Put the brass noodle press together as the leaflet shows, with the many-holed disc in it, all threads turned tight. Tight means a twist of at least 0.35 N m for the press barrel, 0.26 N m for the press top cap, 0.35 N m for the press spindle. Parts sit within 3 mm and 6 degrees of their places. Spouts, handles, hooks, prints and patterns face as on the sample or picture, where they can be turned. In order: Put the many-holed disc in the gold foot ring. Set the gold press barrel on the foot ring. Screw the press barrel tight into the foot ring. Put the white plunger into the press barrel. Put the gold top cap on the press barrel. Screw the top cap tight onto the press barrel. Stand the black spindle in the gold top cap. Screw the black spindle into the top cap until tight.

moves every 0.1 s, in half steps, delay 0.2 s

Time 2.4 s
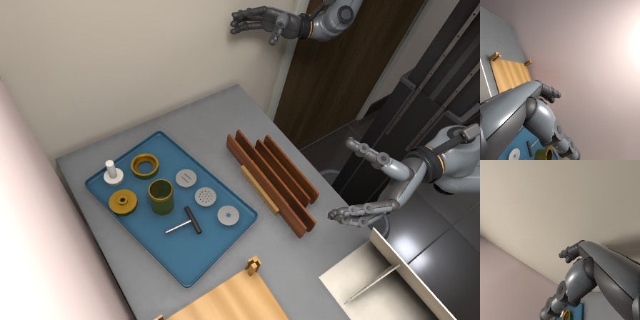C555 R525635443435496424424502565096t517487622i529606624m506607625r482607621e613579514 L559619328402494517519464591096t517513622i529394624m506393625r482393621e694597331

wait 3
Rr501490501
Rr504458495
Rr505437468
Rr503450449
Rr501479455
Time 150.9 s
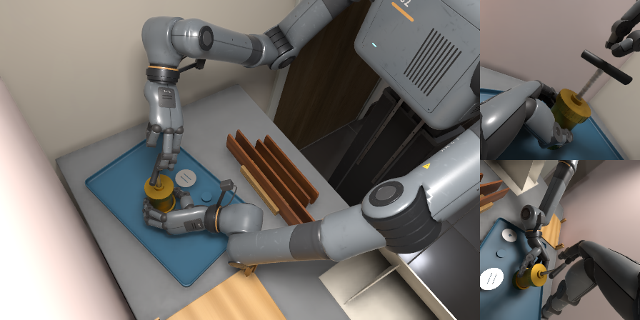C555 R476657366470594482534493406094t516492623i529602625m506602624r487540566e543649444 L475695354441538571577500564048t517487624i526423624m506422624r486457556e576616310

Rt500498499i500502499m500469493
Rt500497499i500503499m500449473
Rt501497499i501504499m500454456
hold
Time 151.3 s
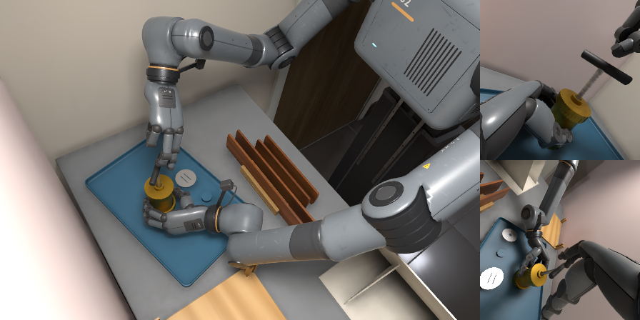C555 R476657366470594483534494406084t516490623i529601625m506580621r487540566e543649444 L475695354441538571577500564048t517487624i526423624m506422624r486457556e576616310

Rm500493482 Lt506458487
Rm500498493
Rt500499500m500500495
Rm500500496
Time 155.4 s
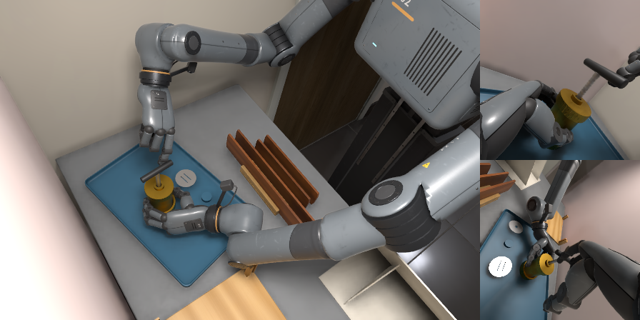C555 R473665370470594482534493406050t517500624i527589625m506544575r487540566e545650446 L475695354441537571577501564048t517487624i526423624m506422624r486457556e576617311

R492500452
R473500459i501506499
R461500471
R454500488i501505499
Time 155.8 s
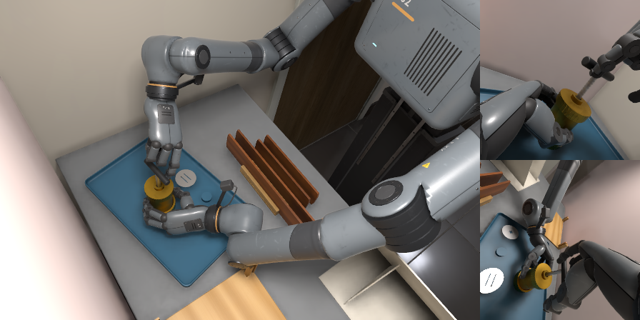C555 R475665361470594482534493406050t517500624i527589626m506544575r487540566e543649442 L475695354441537571577501564048t517487624i526423624m506422624r486457556e576617311

R452502508
R459502527
R469502539i500499500
R486502546i500497501e505506518
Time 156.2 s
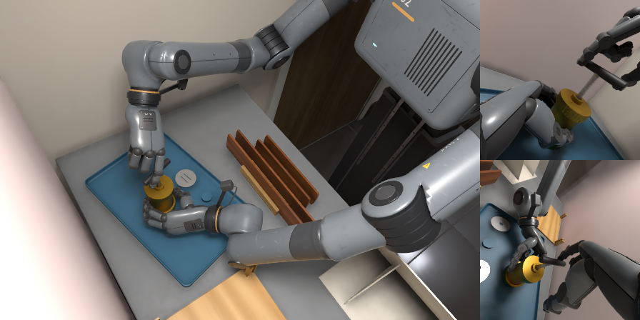C555 R465666359471594482535493406054t517500624i528596624m506544575r487540566e536644439 L475695354441537571577501564048t517487624i526423624m506422624r486457556e576617311

R506502548i500496501
R524502541500498500500i499495501
R537502529500492502500i499495501
R542504510498484502500i500495501
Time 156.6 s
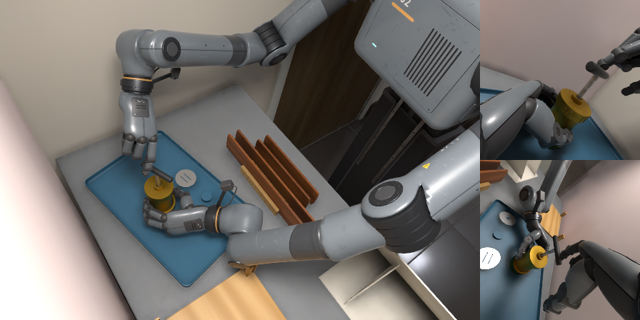C555 R463666368470594481534492406054t517500624i528596625m506544575r487540566e539646444 L475695354441537572577501564048t517487624i526423624m506422624r486457556e576617311

R540504489498476502500i500497500
R531502469500472502500
R520500453500472500500i500502499
R502502446500474500500
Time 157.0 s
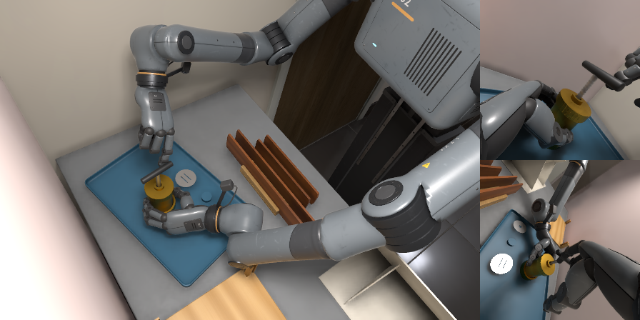C555 R472666369471593477546492412050t517500624i527588626m506544575r487540566e541648446 L475695354441537571577501564048t517487624i526423624m506422624r486457556e576617311

R486500443500474500500i501506500
R468500451500474500500i501506500
R453502462500474500500i501506500
R445502482500474500500i500504499
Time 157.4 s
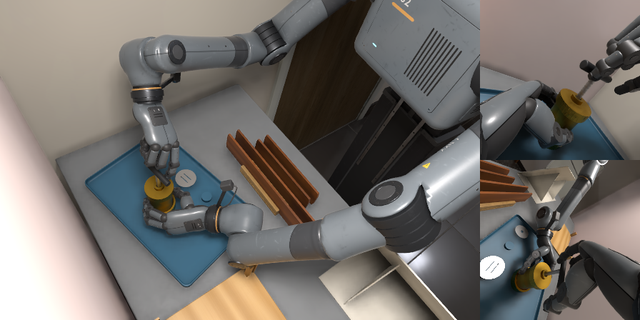C555 R472666357476593471564493423051t517500624i527590625m506544575r487540566e532640437 L475695354441537571577501564048t517487624i526423624m506422624r486457556e576617311

R444500498500474500500
R451500516500476500500
R463502529500476500500i500497501
R483502537500474500500
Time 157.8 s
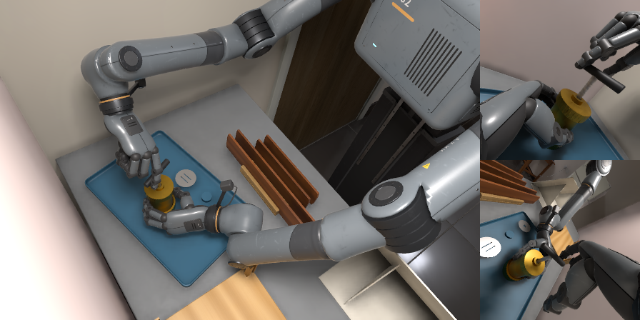C555 R461667354483593467578492438054t517500624i528597624m506544575r487540566e520626429 L475695354441537571577501564048t517487624i526423624m506422624r486457556e576617311

R500502540500474500500i499495501
R517504535500474500500i500495501
R531504523500474500500i500496500
R536502507500476500500
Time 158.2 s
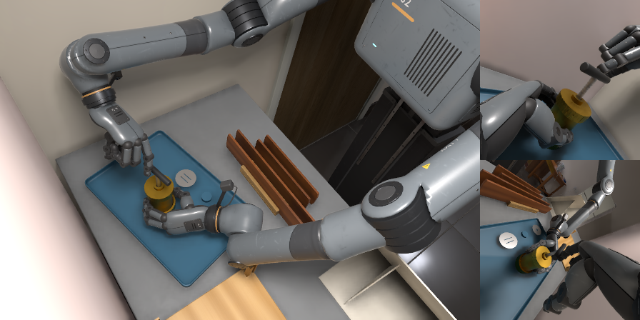C555 R458667360488593464587492452053t517500624i528595625m506544575r487540566e517621428 L475695354441537571577501564048t517487624i526423624m506422624r486457556e576617311

R534502495502480500500
R520502491i500503500
R508502496500496498500i500504500
Ri500505500
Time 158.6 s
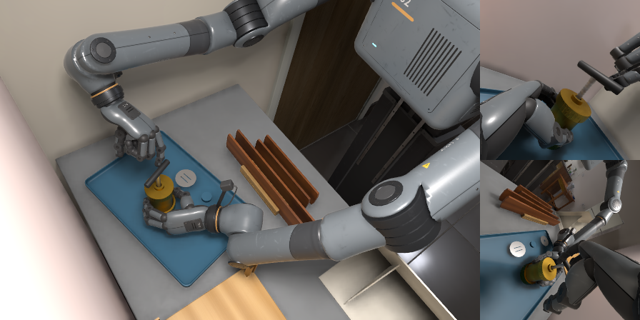C555 R465667363494593463594493468050t517500624i527588625m506544575r487540566e518623430 L475695354441537571577501564048t517487624i526423624m506422624r486457556e576617311

hold
R500498498i500505499
R502496496
R506496494500498500500i501505499 Lt503458487m500522494
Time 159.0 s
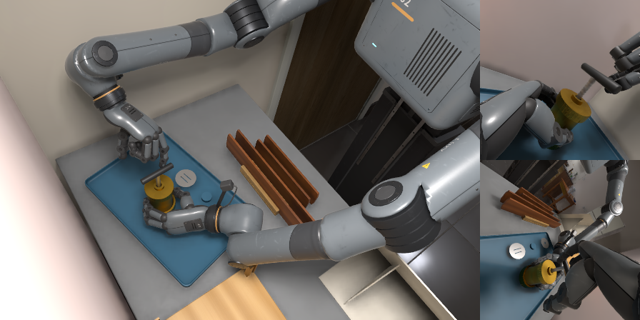C555 R466668362496593463595492470051t517500624i528590626m506544575r487540566e518623429 L475695354441537571577501564048t517487624i526423624m506422624r486457556e576617311

R508498492500496500500
R508500492500496500500
R508500490i500504500
R508500490500498500500
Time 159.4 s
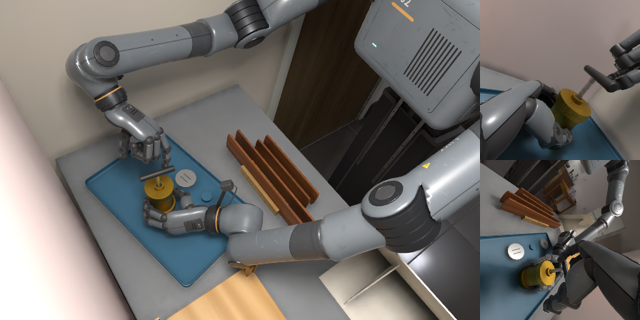C555 R467667361496593463595493471052t517500624i528592625m506544575r487540566e518624429 L475695354441537571577501564048t517487624i526423624m506422624r486457556e576617311

R506502490500496500500
R506500490500496500500
R506500488500496500500i500501499
R504500488 Lt503459487i499521496m500521494
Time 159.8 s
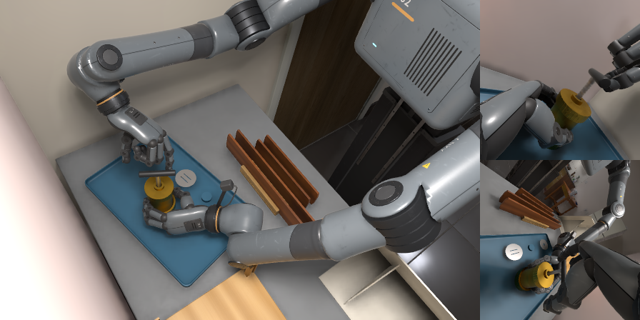C555 R469667360497593463596493474053t517500624i528594625m506544575r487540566e519624428 L475695354441537571577501564048t517487624i526423624m506422624r486457556e576617311

R502500488500498500500i500502499
R503500486500496500500
R503502486
R498502502500502500500 L500502500
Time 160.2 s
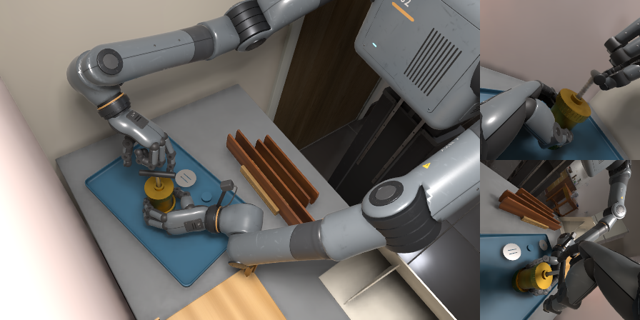C555 R470667357498593463597493476052t517500624i528592625m506544575r487540566e518622425 L475695354441537571577501564048t517487623i526422625m506422624r486457556e576616311

L498502500
L498502500
Ri500502500
hold
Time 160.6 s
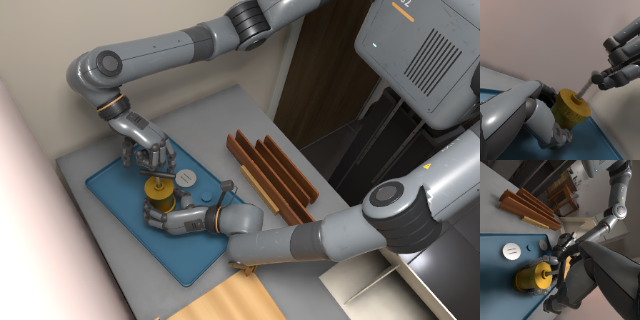C555 R470667358498593463597493477052t517500624i528593624m506544575r487540566e518623426 L475695354441538572577500564048t516487623i526423625m506422625r486457556e576616310

hold
R502500498500494502500
R502498494502488504500i500502501 Lt503460489i499520496
R502496490502482508500i500501501
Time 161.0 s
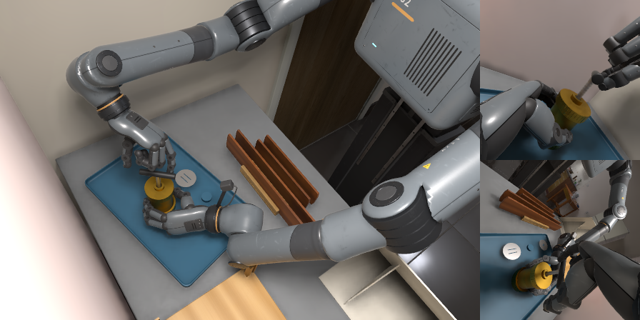C555 R470667357498593463597493477052t517500624i528593625m506544575r487540566e518623426 L475695353441538571577500564048t516487623i526423625m506422625r486457556e576616310

R502496488502478510500 L500504500
R502498488500476512500
R502498488500476512500 Lt504461489i499519496m500520494
R504498488500476512500i500500499
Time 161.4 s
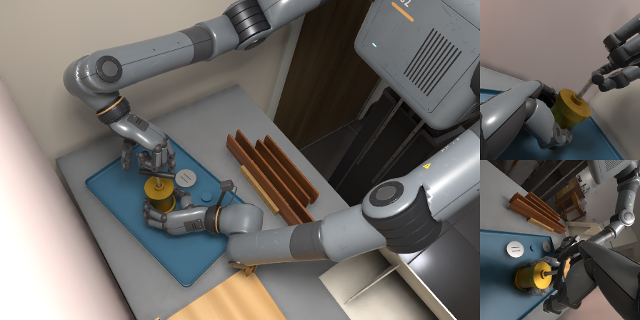C555 R470667356498593463599498489052t517500624i528593626m506544575r487540566e518620423 L475695353441537571577500564048t516487623i526423625m506422625r486457556e576616310

R502496488500476512500
R502496488498476512500
R502498488498476512500
R502498490498482508500 L500502500
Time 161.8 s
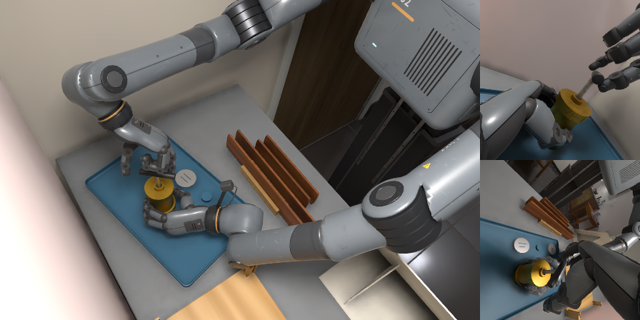C555 R471666353496592462599509510052t517500624i528593625m506544575r487540566e517617419 L475695353441537571577500564048t516487623i526423625m506422625r486457556e576616311

R500498494498490504500
R500500496498496502500e496496506
hold
hold
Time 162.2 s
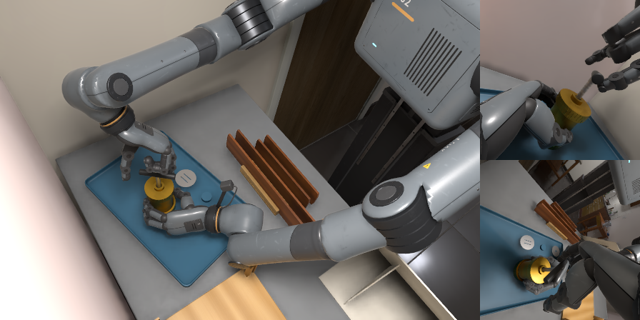C555 R472665352496591460596514522052t517500624i528593625m506544575r487540566e517616419 L475695353441537572577500564048t516487623i526423625m506422625r486457556e576616310

Ri500499500
R502502498t500502500i500496500
R506508498502506492500t500507500i499490500
R512514498505512484500t500511500i499486501
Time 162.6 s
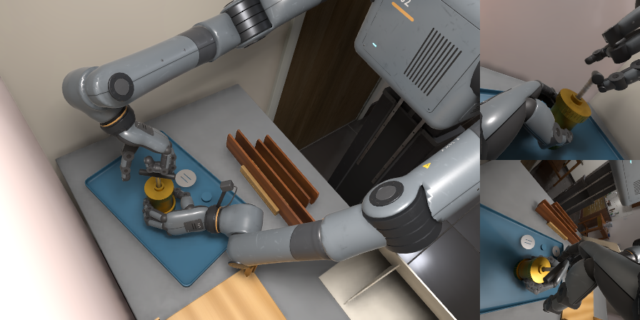C555 R472665352495591459596515522052t517500624i528592625m506544575r487540566e517616419 L475695353441537571577500564048t516487623i526423625m506422625r486457556e576616310

R514512499503516484500t500511500i499486501
R510506498502518488500t500510500i499490500
R506504498502524490500t500508500i500495500
R504502498500526492500t500501500i500496500
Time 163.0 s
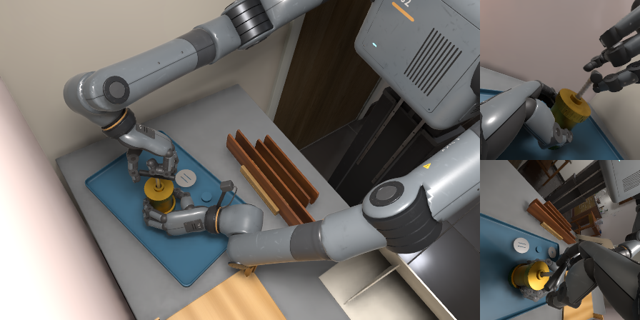C555 R475667352501593462599504513033t517512624i526579625m506544575r487540566e517616418 L475695353441537572577500564048t517487623i526422625m506422625r486457556e576616310

R502500498502528492500t501501500 Lt504460488i499520495m500521493
R502500496504528494500t501502500
R500500496504518496500t501504500
Rt502505500 Lt504458488i499521496m500522494
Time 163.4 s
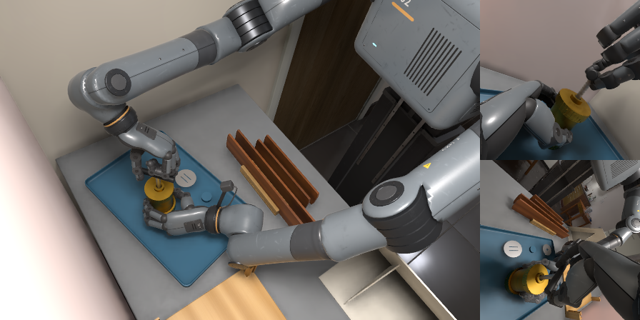C555 R475667352499593464600499496031t515513624i526577626m506544575r487540566e518619421 L475695353441537572577500563048t517487623i526423625m506422624r486457556e576616310

Rt502511499i499488498m500500499r500500499
Rt503522496i498478494m500500497r500500497
R500500496498504498500t504531493i497469490
R498498498500512498500t505528493i498471490m500500497r500500497
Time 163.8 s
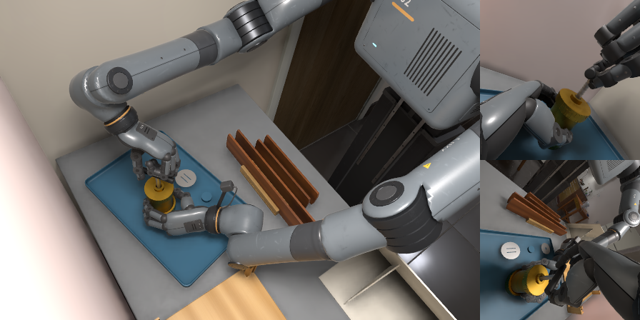C555 R475668352499594465600498492026t515517623i526574625m506544574r487540566e518621422 L475695353441537572577500563048t517486623i526422625m506421625r486457556e576616310

R498496500500520496500t505518496i499480494m500500497r500500497 Lt504460488m500522493
R498494500502526494500t505510498i499489497m500500497r500500497
R496494498504530492500t505506499i500493498m500500497r500500497
R496496498506532494500t505503500i500496499m500500497r500500497
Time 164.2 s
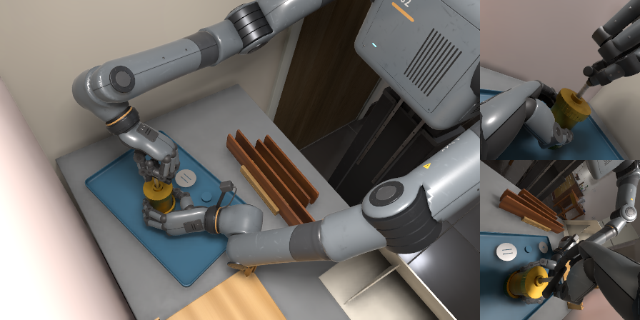C555 R476668352498594467598496480011t512528622i525566624m506544570r487540561e520623424 L475695353441538572578500563048t517486623i526422625m506421625r486457556e575616310

R498496498506532498500t505501500i500497499m500500497
R500496498504532500500t505499501i500499500m500500497r500501499
R500496498504532498500t505498501i500499500m500500499r500502500
R498496500502532498500t506498501i500501500m500500501r500501501
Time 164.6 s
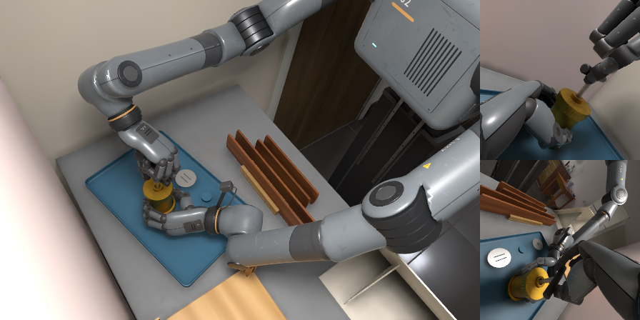C555 R475668352494596471592495462013t511526622i525568624m506544566r487540558e521626426 L475695353442538572578500563048t517486623i526422625m506421625r486457556e575616310

R498498498500532498500t506498501m500500503r500500503
R500498498498532500500t507497501m500500504r500499503 Lt504460488i498523495m500523493
R500496500498532500500i500502500m500500504r500499503
R500500500500498500500m500500503r500500503 L500500500500500500500i498524494m500525491
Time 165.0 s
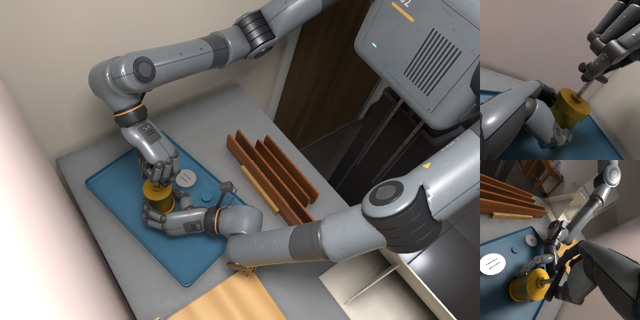C555 R475668352489596475582495443014t508525622i525569624m506544567r487541560e524632430 L475695353442538572578500562048t517485623i526421625m506420625r486457556e575616310

Rm500500502r500500502
Rm500500502
Rr500500501
hold
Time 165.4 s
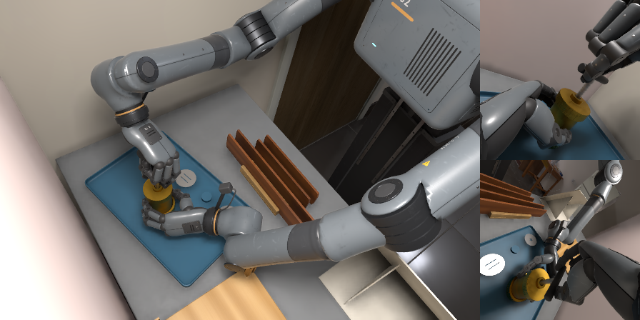C555 R475668352488596475582495443015t509525622i526569624m506544571r487541563e525632431 L475695353444538574579500561048t516485623i526421625m506420625r486457556e575615310

R498498502500502498500t507497501 Lt505466491i499521495m500521493
R498498502500480498500t506494501i500504501 Lt502485498i499509499m500509498
R498498502498452500500t505488501i501511501m500500502r500499502 Lt500501500i500499500m500499500
R498492502498460500500t504482501i501516500 Lt500501500i500499500
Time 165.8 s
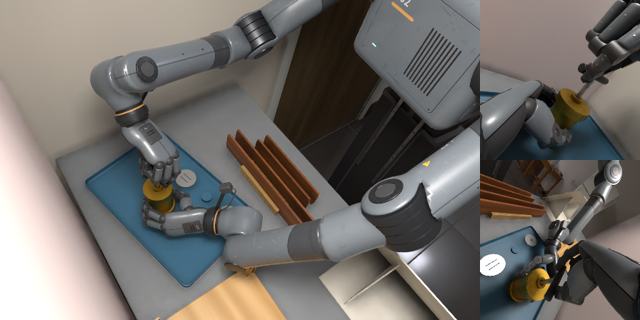C555 R475668352489596475584495445015t509525622i526569624m506544572r487541564e524632431 L475695353444538573579500561048t516485623i526421625m506420625r486457556e575615310

R502480502500484500500t503485500i501514499m500500502r500500502 Lt500501500i500498500m500498500
R510460506498502500500t503491500 Lt500501500i500498500m500498500
R515438515496514504500i500503500 L500498500500498500500t500503500i500495500m500496500r500500501
R529444525492526508500e517542577 L502496496t501509500i501491499m500492499r500501505
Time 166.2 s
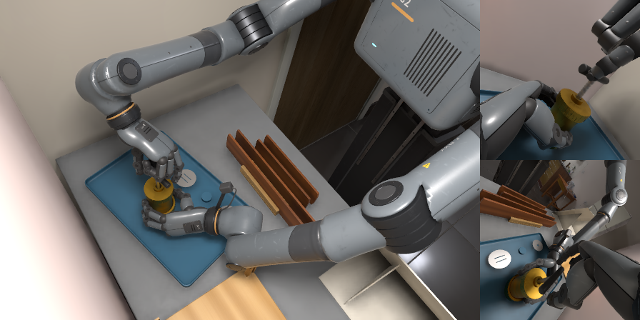C555 R476663352494596472593495464042t516507623i527587624m506544575r487540567e520626428 L475695353443538573578500562054t515489623i527418625m506417626r486457556e575615310

R545458536486538511500e538562599 L508494492t501513500i501487499m500488499r500503506
R555470540484542511500 L515488483t501513500i501487499m500487499r500502507
R555474538485542513500 L525480469i501493500m500492500r500501505
R543480528490534512500 L532474459t500503500m500497500r500500504
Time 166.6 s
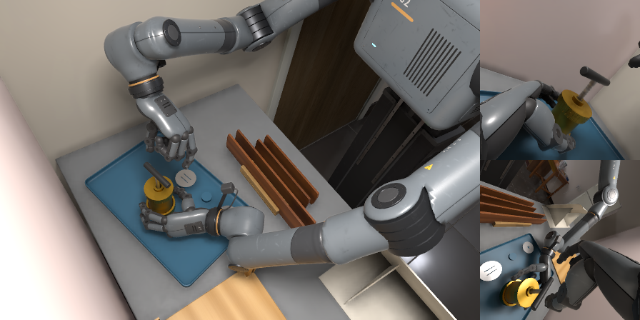C555 R484652359479592467581498442044t517505624i527587625m506544575r487540567e529638446 L477694351442538572578500563080t516501623i528405624m506405625r487460562e576614307

R529486515494522508500 L530470457500498500500
R516494509496510504500 L526466457500496500500
R504500504498504502500 L524466459
L523468463500498502500
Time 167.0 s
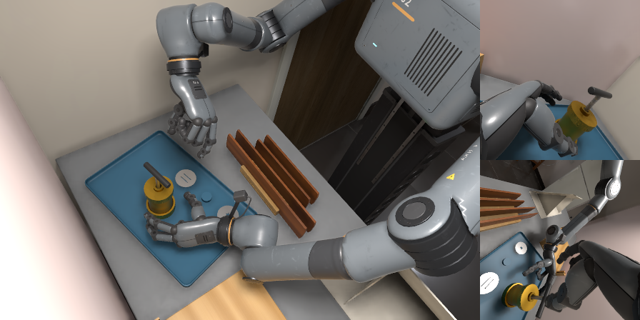C555 R490649364466588467570500428044t517505624i527587625m506544575r487540567e537644454 L483688343441538571577500564086t516505623i528402625m506402625r487460566e580609300

R500500500 L521470465500496502500
L517478473
L511484482
L504492492
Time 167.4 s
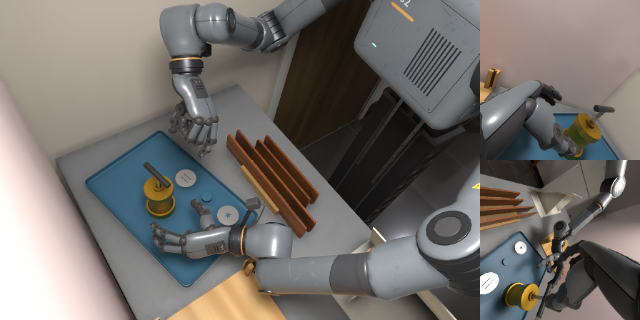C555 R490649364466588467569500427044t517505624i527587625m506544575r487540567e538645455 L488681334439538569575500566086t516504623i528402625m506402625r487460566e586601291

hold
L500500500
hold
hold
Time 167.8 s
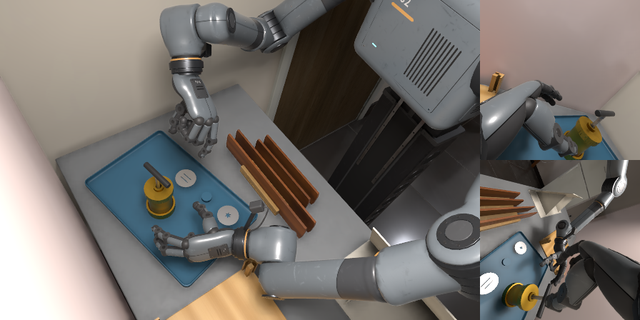C555 R490649364466588467569500428044t517505624i527587625m506544575r487540567e538645455 L488680333439538570575500566086t516504623i528402625m506402625r487460566e587600290

hold
hold
hold
hold
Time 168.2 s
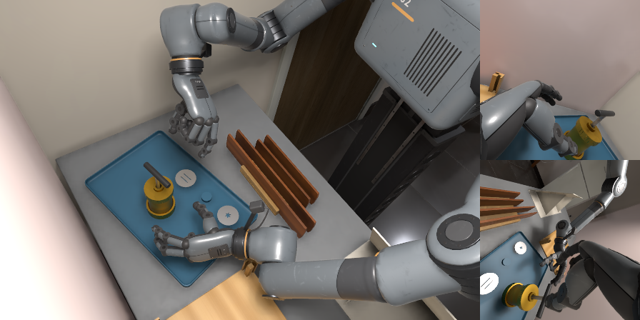C555 R490649364466588467569500428044t517505624i527587625m506544575r487540567e538645455 L489680333439537570575500566086t516504623i528402625m506402625r487460566e587600290

hold
hold
hold
hold
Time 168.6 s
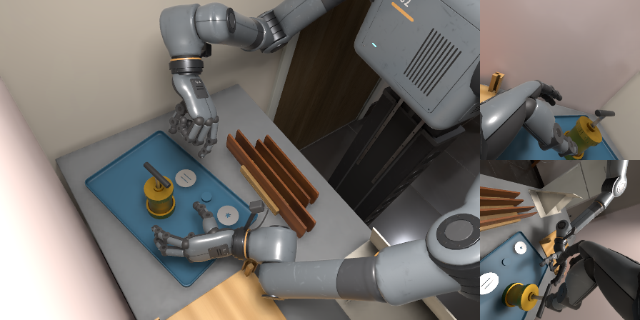C555 R490649364466588467569500428044t517505624i527587625m506544575r487540567e538645455 L488680333439537570575500566086t516504623i528402625m506402625r487460566e587600290

done
